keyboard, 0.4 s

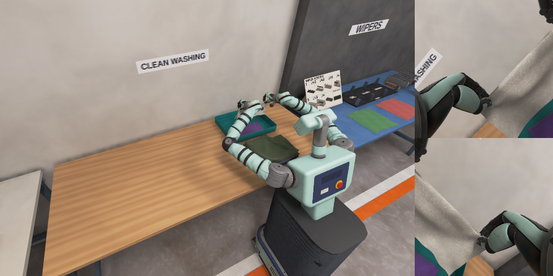R 407 805 1328, -18 89 41, -36 -45 82, 2, tips 11 37 102, 14 51 105, 3 51 105. L 222 807 1247, -18 89 41, 36 45 -82, 2, tips 13 -36 103, 14 -51 105, 4 -50 106. Base. Camera 1064, -1 65 76, 100 2 0

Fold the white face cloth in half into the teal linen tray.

R> d3 r3 s4 x2 L> d3 r3 s4 x2 B 14 4 -0.2
